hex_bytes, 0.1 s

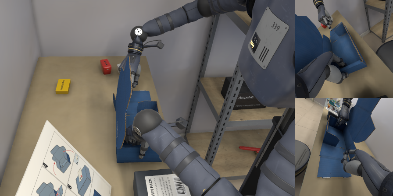R -6 685 922, 4 99 -16, -33 -13 -93, 0, tips 33 78 95, 29 110 122, 5 40 64, -10 37 59, -22 37 54. L 34 681 569, 2 99 -12, 23 -13 -96, 3, tips 13 -33 124, 23 -50 124, 9 -52 123, -10 -43 56, -22 -42 50. Base. Camera 723, 5 63 78, 100 -8 0

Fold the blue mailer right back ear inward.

7428678037C17B88ACFFF800800800800800800800800800800800800800800800800800800800800800FFF800800800800800800800800800800800800800800800800800800
